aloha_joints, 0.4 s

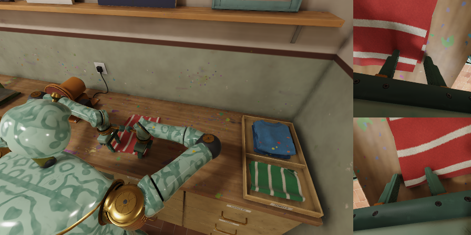R joints 110 41 -100 126 -114 83 -30, 417 -95 18, 3 22 -98, 100 2 3, 51. L joints 114 29 -102 122 117 -87 30, 413 61 18, 3 -11 -99, -100 -3 -2, 50. Torso joints 218. Base. Camera -16 -420 738, 70 21 -68, 28 -96 -1
[1.982, 0.503, -1.787, 2.135, 2.038, -1.515, 0.517, 0.45, 1.915, 0.708, -1.737, 2.205, -1.989, 1.450, -0.521, 0.46, 0.218, 0.000, 0.000, 0.000]

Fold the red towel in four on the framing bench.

[1.964, 0.502, -1.794, 2.131, 2.015, -1.508, 0.516, 0.45, 1.901, 0.706, -1.746, 2.201, -2.004, 1.439, -0.517, 0.46, 0.218, 0.000, 0.000, 0.000]
